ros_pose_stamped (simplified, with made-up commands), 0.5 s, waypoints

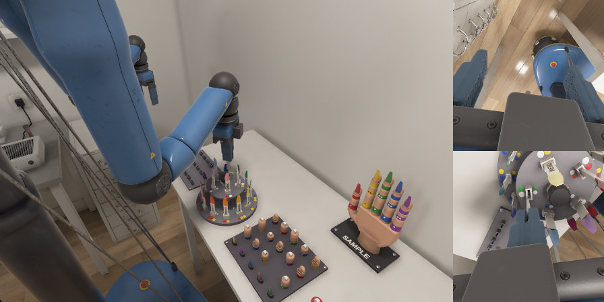R 399 -120 155, 0 0 -100, -90 -43 0, 2. L 444 425 173, 0 0 -100, 9 -100 0, 94. Base. Camera -40 -596 634, 55 60 -58, 71 -70 -5
right_pose: {position: {x: 0.3989, y: -0.1201, z: 0.1549}, orientation: {x: -0.844, y: 0.536, z: 0.001, w: 0.000}}
right_gripper: {position: 0.0022}
left_pose: {position: {x: 0.4437, y: 0.4248, z: 0.1733}, orientation: {x: -0.999, y: -0.043, z: 0.000, w: 0.001}}
left_gripper: {position: 0.0937}
base: {forward: 0.0000, left: 0.0000, turn_left: 0.000}

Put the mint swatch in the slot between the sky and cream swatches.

right_pose: {position: {x: 0.4001, y: -0.1280, z: 0.1496}, orientation: {x: -0.822, y: 0.569, z: -0.001, w: -0.001}}
right_gripper: {position: 0.0002}
left_pose: {position: {x: 0.4437, y: 0.4251, z: 0.1731}, orientation: {x: -0.999, y: -0.043, z: 0.000, w: 0.002}}
left_gripper: {position: 0.0940}
base: {forward: -0.0001, left: 0.0000, turn_left: 0.000}
